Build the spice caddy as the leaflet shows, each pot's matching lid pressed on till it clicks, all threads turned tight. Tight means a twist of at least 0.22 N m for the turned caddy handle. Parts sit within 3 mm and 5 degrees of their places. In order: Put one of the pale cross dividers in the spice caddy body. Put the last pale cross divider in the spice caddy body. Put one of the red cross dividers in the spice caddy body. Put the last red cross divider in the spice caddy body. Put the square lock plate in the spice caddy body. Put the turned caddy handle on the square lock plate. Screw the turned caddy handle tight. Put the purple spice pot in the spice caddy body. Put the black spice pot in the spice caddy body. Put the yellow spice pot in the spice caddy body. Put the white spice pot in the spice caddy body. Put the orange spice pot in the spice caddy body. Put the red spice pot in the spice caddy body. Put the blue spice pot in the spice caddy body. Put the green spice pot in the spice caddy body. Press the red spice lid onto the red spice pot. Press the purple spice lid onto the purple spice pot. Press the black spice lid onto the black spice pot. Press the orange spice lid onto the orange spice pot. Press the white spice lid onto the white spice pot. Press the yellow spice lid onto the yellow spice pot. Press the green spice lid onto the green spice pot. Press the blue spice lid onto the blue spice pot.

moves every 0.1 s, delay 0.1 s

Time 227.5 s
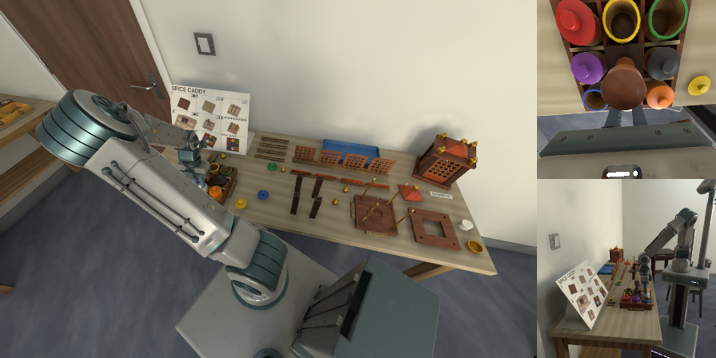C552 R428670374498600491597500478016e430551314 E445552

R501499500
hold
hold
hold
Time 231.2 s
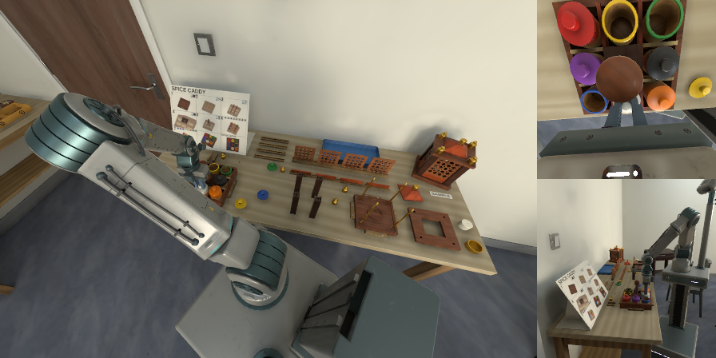C552 R428671374500600500597500477017e428551311 E445552

R500495500
R501494500500500500500
R500496500
hold
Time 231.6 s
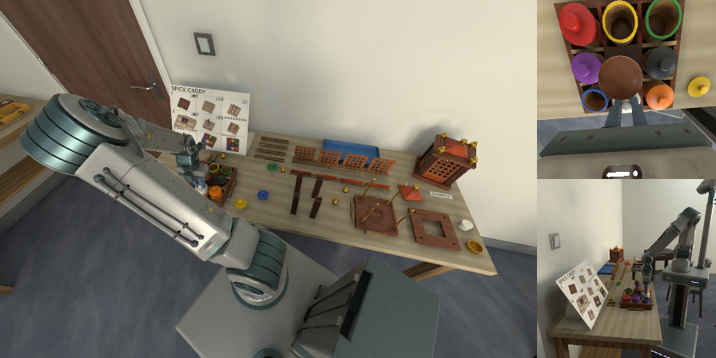C552 R428670373500600500597500477017e428550309 E445552

hold
hold
R500504500
R500508500
hold
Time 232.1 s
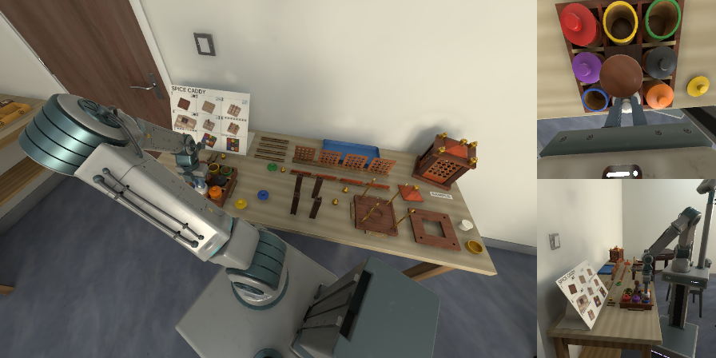C552 R428670373500600500597500477017e428550309 E445552

R501502500499500500514
hold
hold
hold
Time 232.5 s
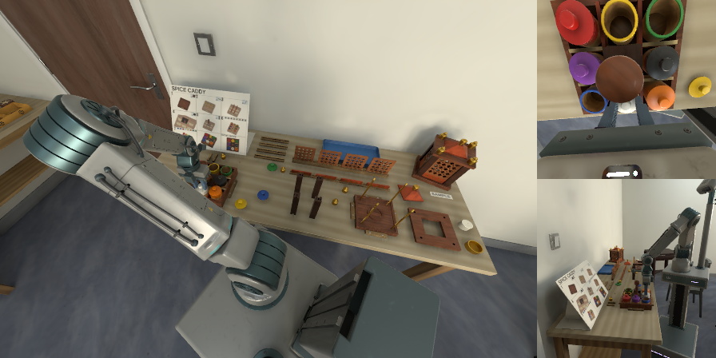C552 R428672373500600499597500477031e428551310 E445552

R500500500
R500494500
R501486500
R505471499501501500500
R513461496500503500500
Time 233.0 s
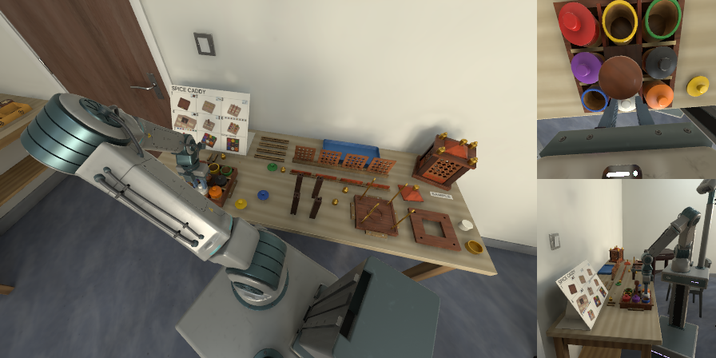C552 R428669373500600499597500477031e429550309 E445552

R528465491500507500500
R542478488500511500500e522479487
R549498487500514500500
R551514486500514500506
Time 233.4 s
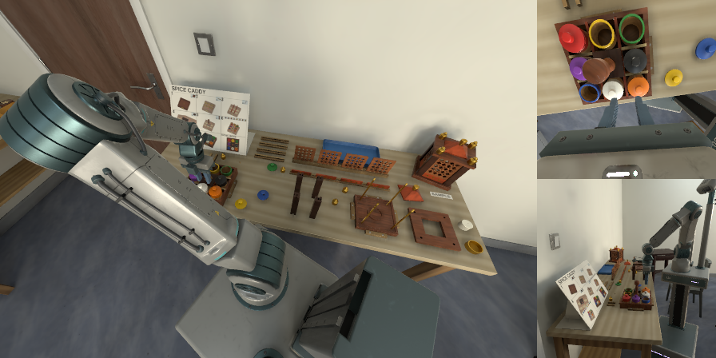C552 R439656370500600500595500468031e438540303 E445552

R551524486500514499500
R549528486500513499500
R542532488500511499500
R535533490500510500500
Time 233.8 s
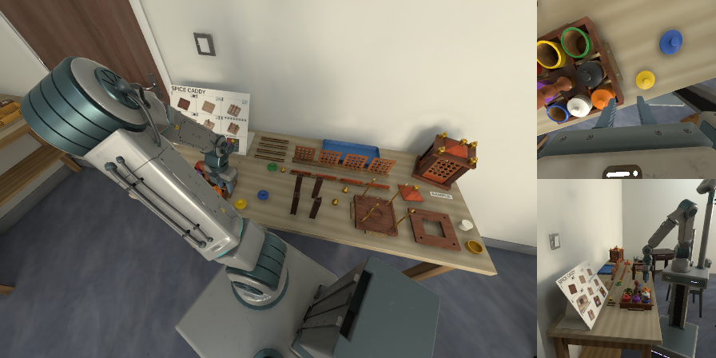C552 R457662365500600500588500452037e443538309 E445552

R522528494500506500500
R511519497500503500500
R503510499
hold
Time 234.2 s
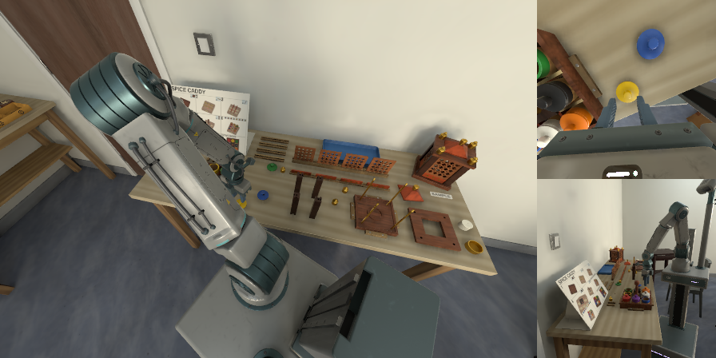C552 R469675361500600500581500442037e446542321 E445552

R500500500
hold
R500501500e496502499
R500509500
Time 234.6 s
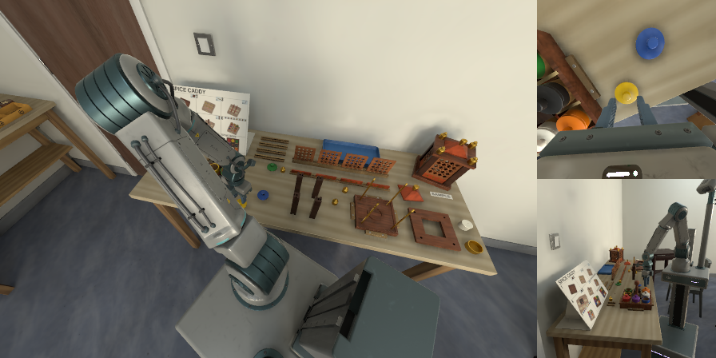C552 R470676361500600500581500442037e446542322 E445552

R500517500
R501518501
R501514501
R500508500
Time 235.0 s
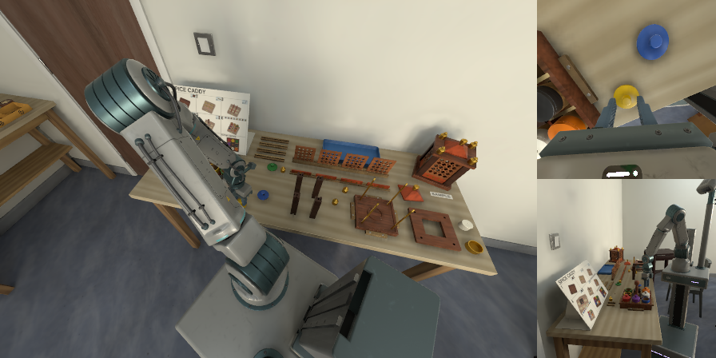C552 R470681361500600500581500442037e444546326 E445552

R499504500500500500464
hold
R500501500
hold
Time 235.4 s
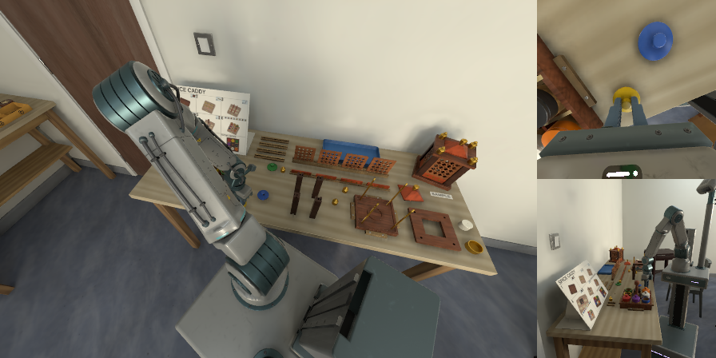C552 R470684361500600500581500442017e444547328 E445552

hold
hold
hold
R500494500
R500486501
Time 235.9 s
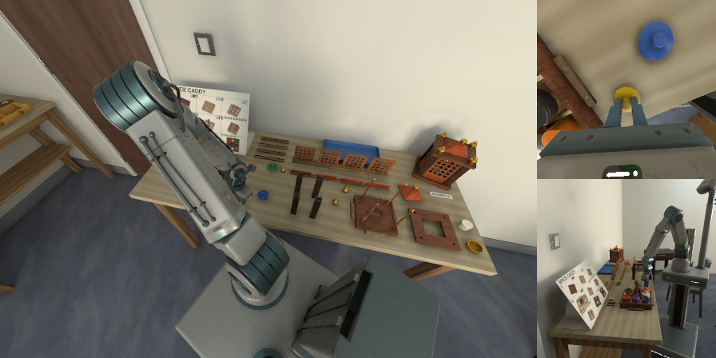C552 R470684361500600500581500442016e444547329 E445552

R501472508
R502463517
R502462531
R500469543
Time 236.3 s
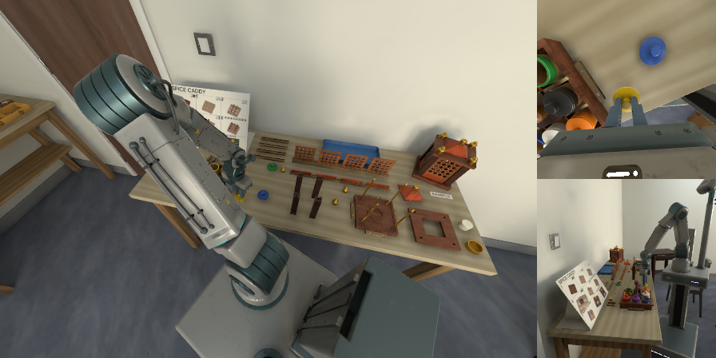C552 R470672366500600500581500442016e445542321 E445552

R495479551e488513511
R488487553e485520517
R477494550
R467498545
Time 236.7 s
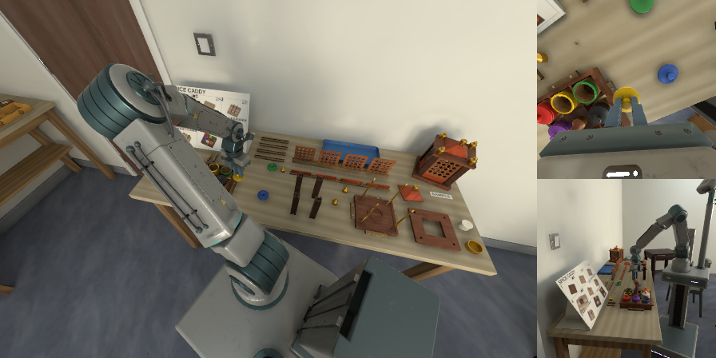C552 R467663386501600500581499442016e441546324 E445552

R457500537
R451500528
R449500518
R453500511e481516495
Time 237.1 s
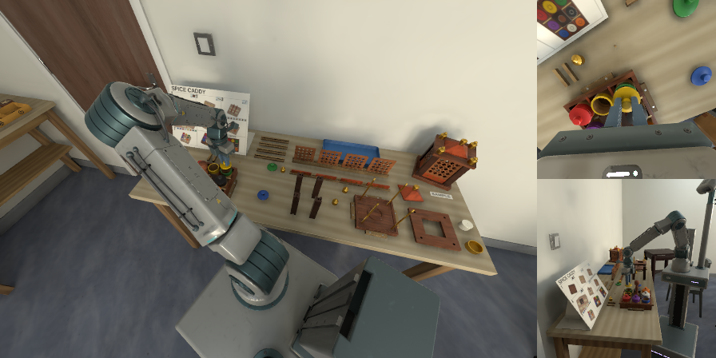C552 R449663401501600500581499442016e434555328 E445552

R464500506
R477500503
R490500501
R497500500
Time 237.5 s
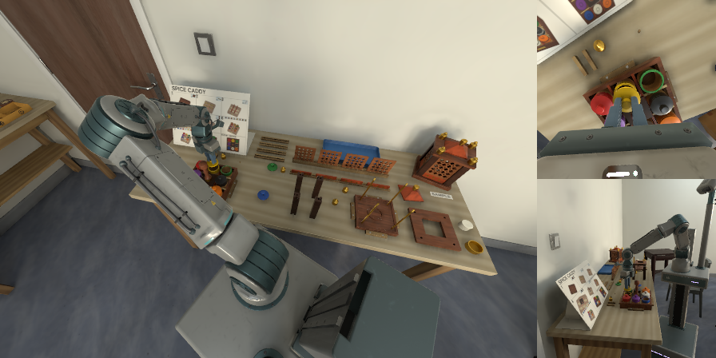C552 R436663403501600500581499442016e428561327 E445552

hold
hold
R501507500
R501515500
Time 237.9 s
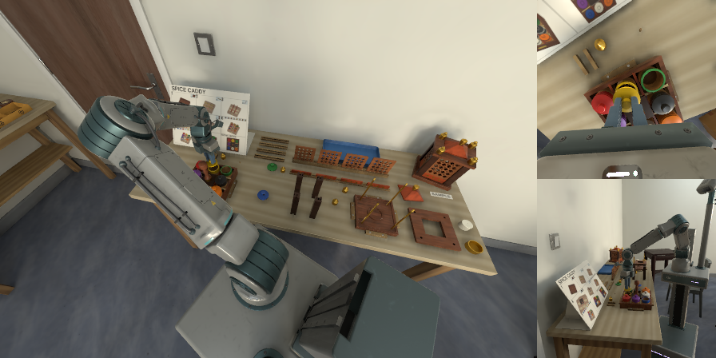C552 R436663403500600500581500442016e428561327 E445552

R500517500
R500513500500500501500
R501509500
R501508500
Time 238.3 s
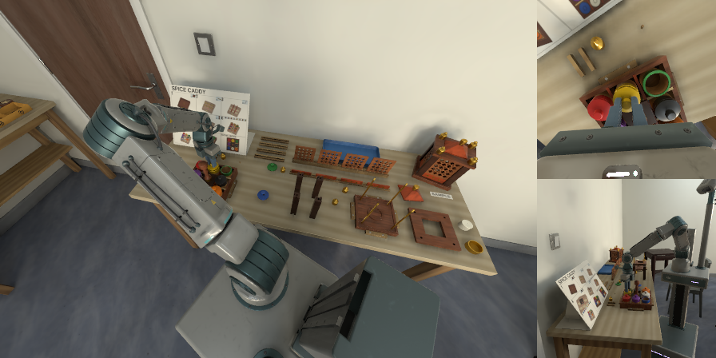C552 R436669403500600500581500442016e428563329 E445552

R500509500
R499511500
R499515500
R499517500
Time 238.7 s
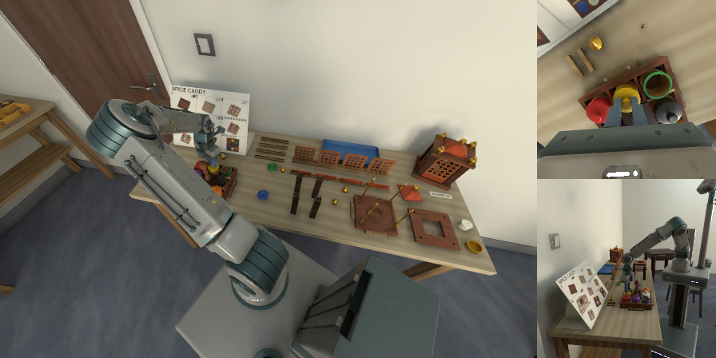C552 R436671404499600500581501442017e427564331 E445552

hold
R500515500
hold
hold
R500509500
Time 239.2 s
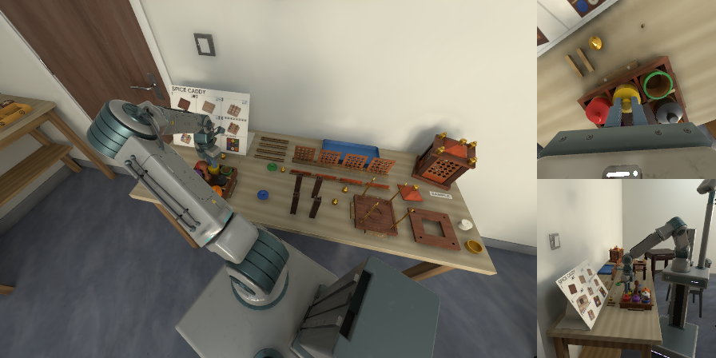C551 R436671404499600500581501442017e427564331 E445552

R499503500
R499498500
R500494500
R500493500
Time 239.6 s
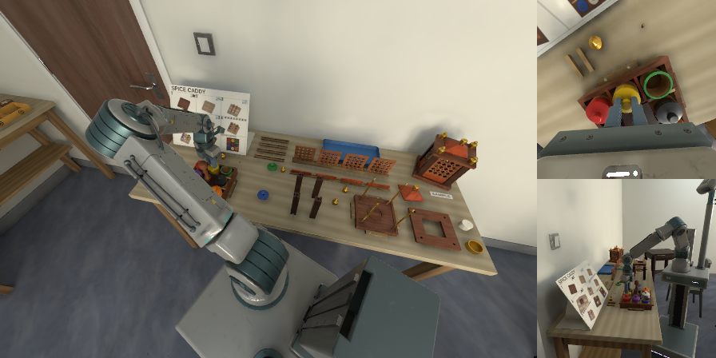C552 R436671403500600500581500442017e428564330 E445552

hold
hold
hold
hold
R501504500
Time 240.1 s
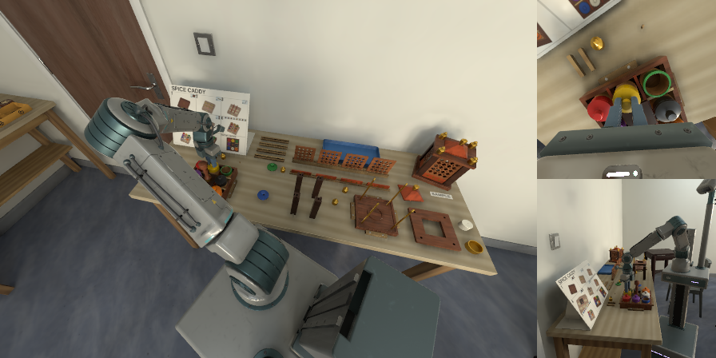C552 R436669403499600500581500442016e428563329 E445552

R501508500499500500500
R501507500
R500503500500500500514
R500502500
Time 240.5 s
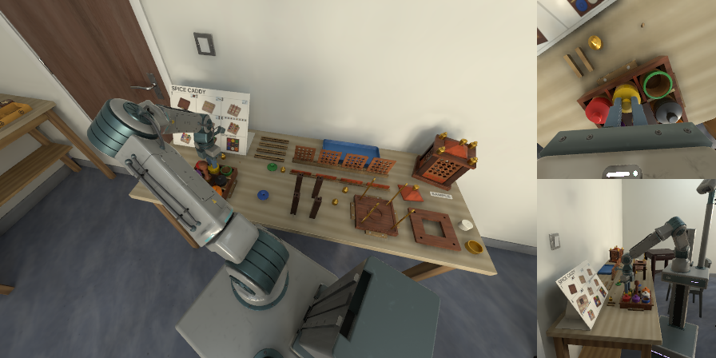C552 R436671403499600499581500442016e428564330 E445552

hold
hold
R501501500
R501495500e498500498
R503487500
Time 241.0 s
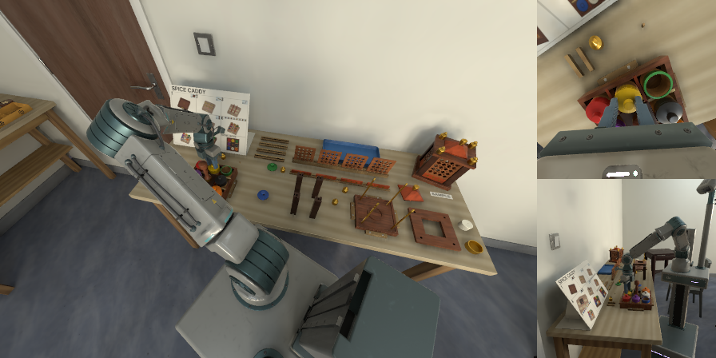C552 R436671403500600499581500442030e428564330 E445552

R508472501
R516462502
R531464505
R544475507
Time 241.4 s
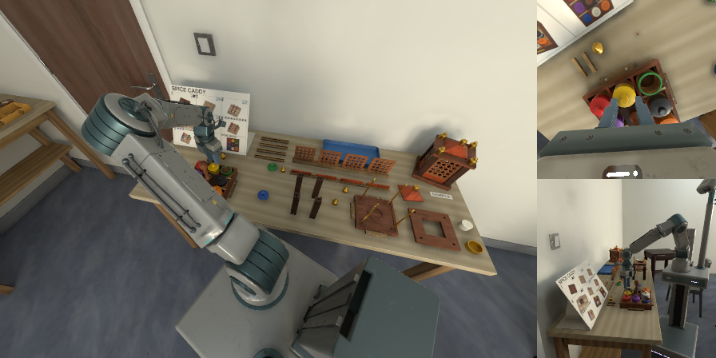C552 R439661404499600500581500442030e430559328 E445552

R553489509
R556500510500500499506e519498519
R556509509e518503522
R555514509e520505525
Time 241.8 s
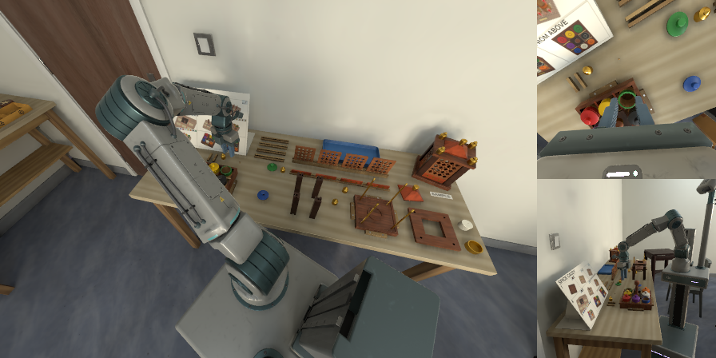C552 R459655407500600500581500442036e439554332 E445552

R555516509e522506527
R555517509e523508527
R554519508e524511527
R552520508
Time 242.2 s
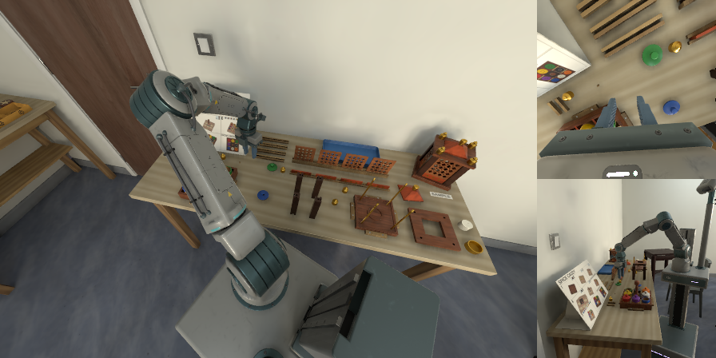C552 R482662410500600499581500442036e448557343 E445552

R547523508
R539526507
R525524504501500499500
R512518502
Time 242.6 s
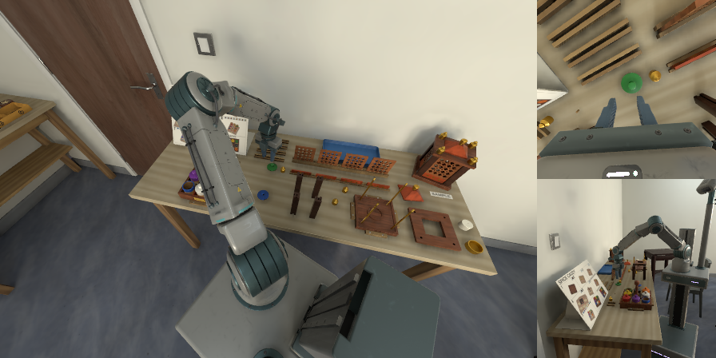C552 R502671413500600499581499442036e458563355 E445552

R503509500
R500503500
hold
hold
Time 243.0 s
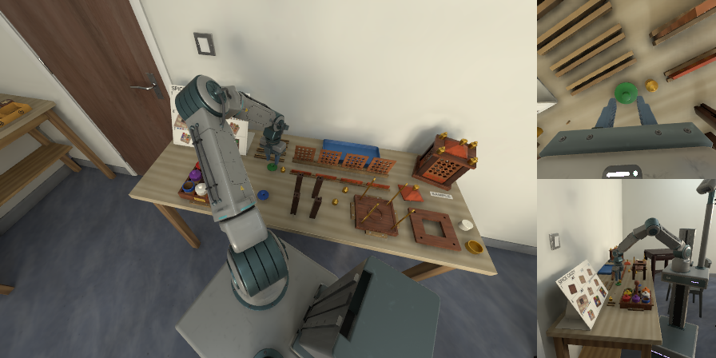C552 R505676414501600500581499442036e460565357 E445552

R500509500
R500518500
R500520500
R500515500
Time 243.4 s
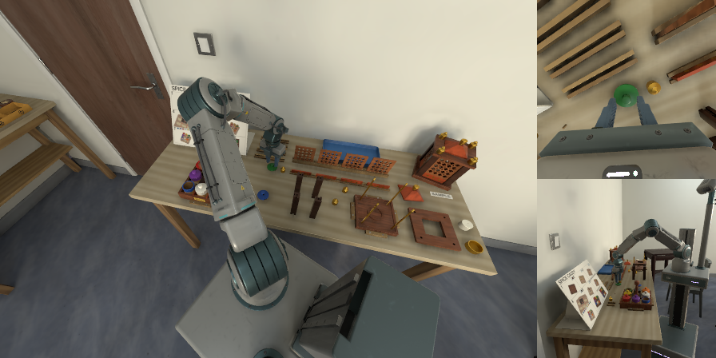C552 R505680414501600500581499442036e461567359 E445552

R500508500
R500504500500500500464
hold
R500501500
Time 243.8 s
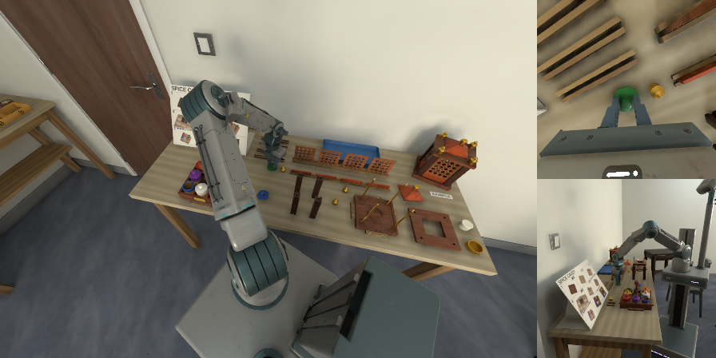C552 R505684414501600500581499442017e461569360 E445552

hold
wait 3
R500495500
R499488500
R495475499e493487489
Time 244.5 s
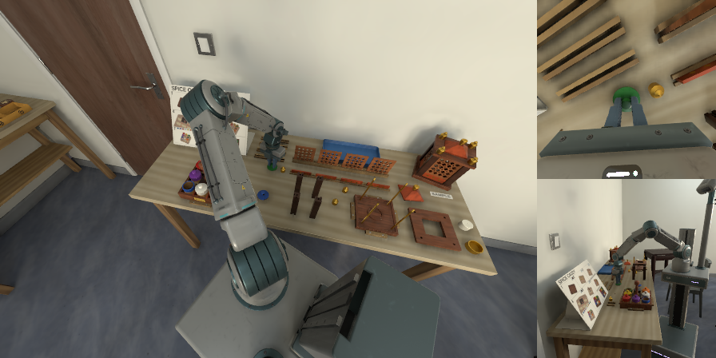C552 R505682414501600500581499442016e461569360 E445552

R488465496e488481483
R476462493e483477476
R465467490e479478472
R457476488e476483471
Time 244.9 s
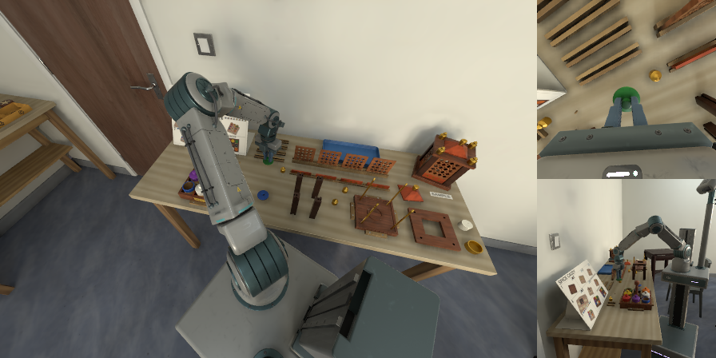C552 R498669412501600500581500442016e457562353 E445552

R452485486e475487472
R450493486e475492474
R449497486e475495475
R449499486e476497476
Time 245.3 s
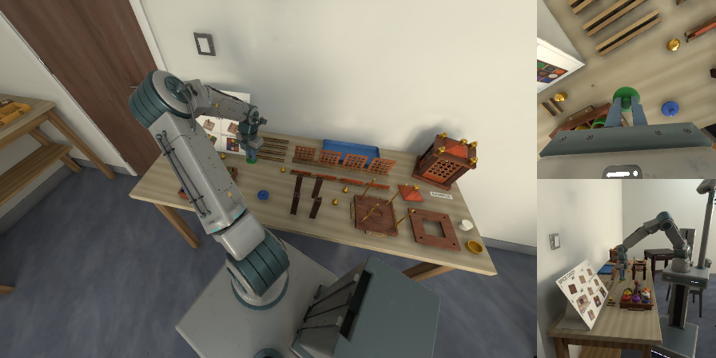C552 R478663407501600500581499442016e447556342 E445552

R449500485e477498476
R453500486e480500478
R458500488
R470500492
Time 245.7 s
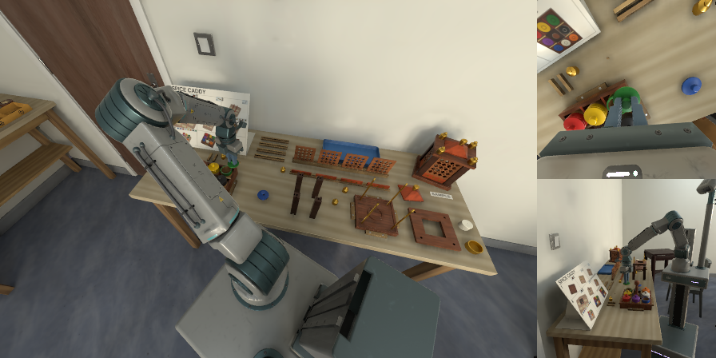C552 R458663401501600500581499442016e437555332 E445552

R481500495
R491500498
hold
hold
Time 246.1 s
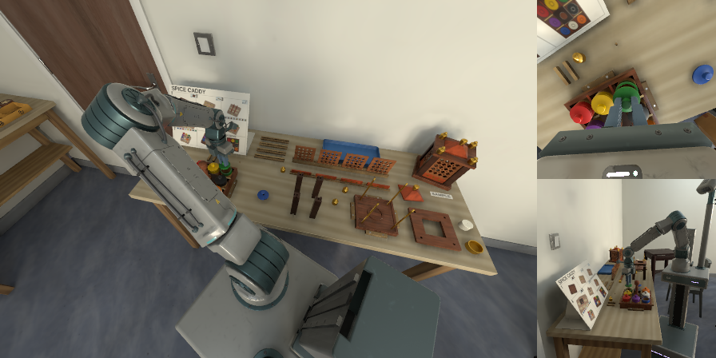C552 R451663399501600500581499442016e434555327 E445552

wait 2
R501507499
R501514499
R501517500
R500513501
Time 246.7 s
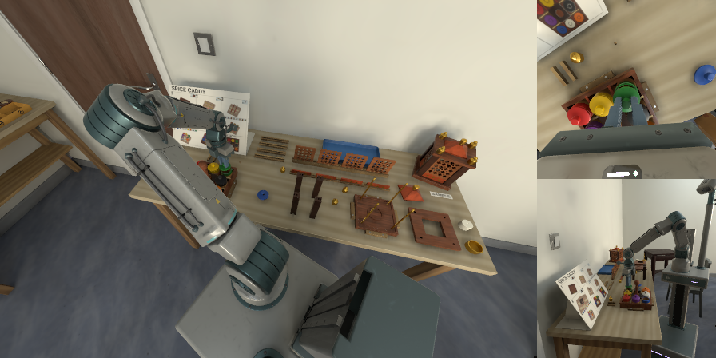C552 R451666399501600500581499442016e433556329 E445552

R500509500
R500507500
R500508500
R500510500
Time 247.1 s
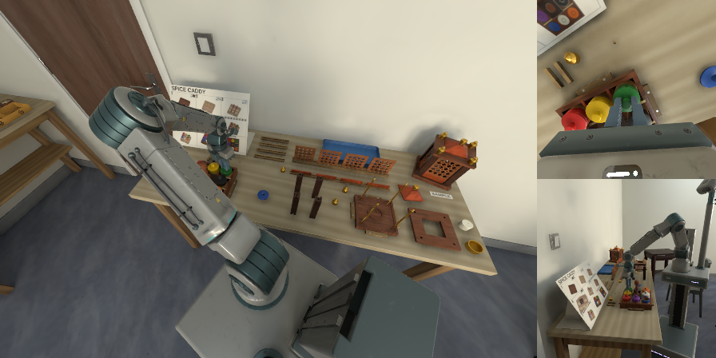C552 R451670399501600500581499442016e433559331 E445552

R500514500499500500500
R500517500
R500515500
hold
